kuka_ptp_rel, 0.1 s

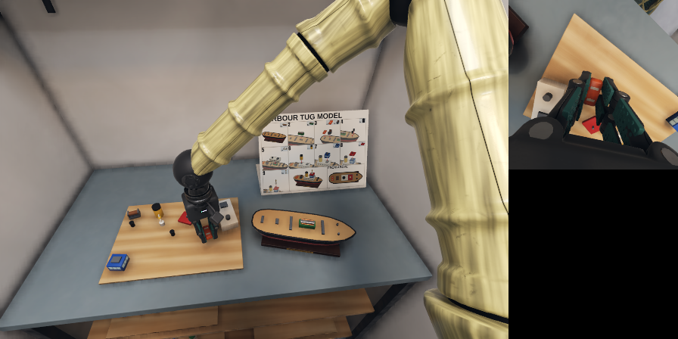R joints 129 8 48 121 -65 -45 -111, 539 80 98, 0 0 -100, -31 95 0, 19. Torso joints 603. Camera 135 -10 661, 76 -8 -65, -11 -99 0

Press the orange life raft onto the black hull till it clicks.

PTP_REL {A1 1.29, A2 1.78, A3 -1.33, A4 0.66, A5 0.84, A6 -0.09, A7 1.53}
GRIP(0.3)
